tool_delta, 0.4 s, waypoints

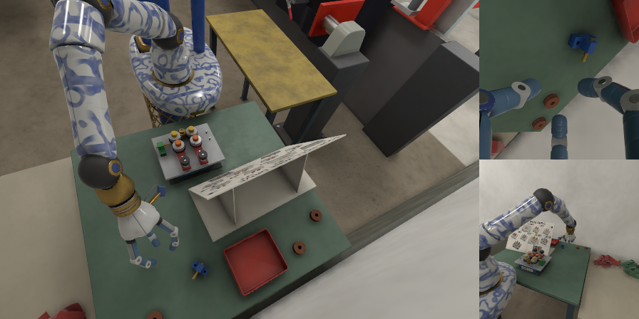R -125 618 98, 37 82 -43, 53 -57 -63, 44, tips 0 -30 146, 26 15 146, -25 15 147. Base. Camera 725, 10 85 52, 99 -12 0

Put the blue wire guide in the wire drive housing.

R516517538517505549501t500500500i500500500m500500500
